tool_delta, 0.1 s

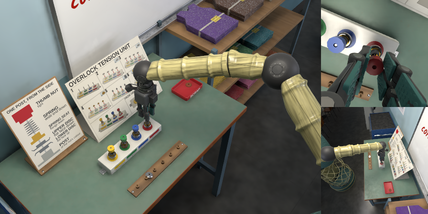R -70 1155 998, -1 100 1, 58 0 81, 23. Camera 1291, -1 75 67, 100 1 0

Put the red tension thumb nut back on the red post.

R499500508500500500477
